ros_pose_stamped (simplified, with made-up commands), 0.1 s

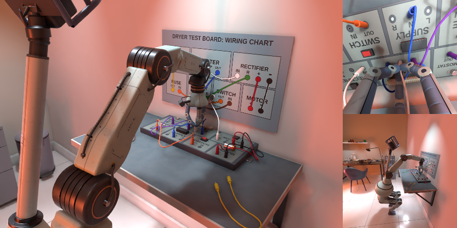R 579 94 66, 0 0 -100, 65 76 0, 0, tips 0 -7 144, 9 3 145, -8 3 144. Base. Camera -260 -480 505, 71 61 -36, 65 -76 1
pose: {position: {x: 0.5790, y: 0.0944, z: 0.0664}, orientation: {x: 0.344, y: 0.939, z: 0.000, w: 0.001}}
gripper: {position: 0.0004}
thumb: {thumb_x: 0.0000, thumb_y: -0.0073, thumb_z: 0.1442}
index: {index_x: 0.0086, index_y: 0.0031, index_z: 0.1446}
middle: {middle_x: -0.0077, middle_y: 0.0026, middle_z: 0.1443}
base: {forward: 0.0000, left: 0.0000, turn_left: 0.000}

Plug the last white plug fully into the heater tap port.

pose: {position: {x: 0.5788, y: 0.0944, z: 0.0540}, orientation: {x: 0.343, y: 0.939, z: -0.001, w: 0.000}}
gripper: {position: 0.0000}
thumb: {thumb_x: 0.0000, thumb_y: -0.0060, thumb_z: 0.1437}
index: {index_x: 0.0030, index_y: 0.0021, index_z: 0.1425}
middle: {middle_x: -0.0027, middle_y: 0.0017, middle_z: 0.1425}
